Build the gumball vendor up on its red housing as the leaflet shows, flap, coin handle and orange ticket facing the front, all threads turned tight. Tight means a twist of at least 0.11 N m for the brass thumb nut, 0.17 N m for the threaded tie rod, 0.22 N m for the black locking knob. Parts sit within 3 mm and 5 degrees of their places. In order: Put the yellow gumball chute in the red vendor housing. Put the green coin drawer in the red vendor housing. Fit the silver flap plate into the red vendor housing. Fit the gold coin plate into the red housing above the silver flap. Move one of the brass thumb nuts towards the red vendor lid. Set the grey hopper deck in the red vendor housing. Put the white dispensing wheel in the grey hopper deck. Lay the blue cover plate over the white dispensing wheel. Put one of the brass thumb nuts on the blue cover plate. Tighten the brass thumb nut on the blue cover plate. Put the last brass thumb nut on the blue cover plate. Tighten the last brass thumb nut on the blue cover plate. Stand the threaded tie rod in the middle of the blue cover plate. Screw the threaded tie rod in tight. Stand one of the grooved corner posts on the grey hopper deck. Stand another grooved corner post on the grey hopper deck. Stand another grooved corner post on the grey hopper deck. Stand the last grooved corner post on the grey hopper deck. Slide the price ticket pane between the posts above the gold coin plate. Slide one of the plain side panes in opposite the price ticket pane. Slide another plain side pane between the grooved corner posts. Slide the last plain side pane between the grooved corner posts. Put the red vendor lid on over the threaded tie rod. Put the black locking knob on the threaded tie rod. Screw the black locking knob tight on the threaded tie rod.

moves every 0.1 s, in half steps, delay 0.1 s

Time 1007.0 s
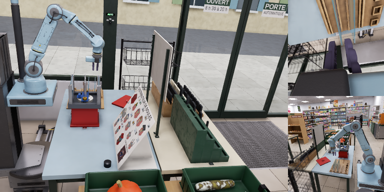C525 R428666683497600498402497483016e365568677

R498566507
R500548500
R500528500
hold
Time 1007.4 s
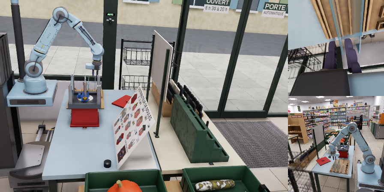C525 R427679685497600498402497483016e371571679

R500502500
hold
hold
R499512498500498500500
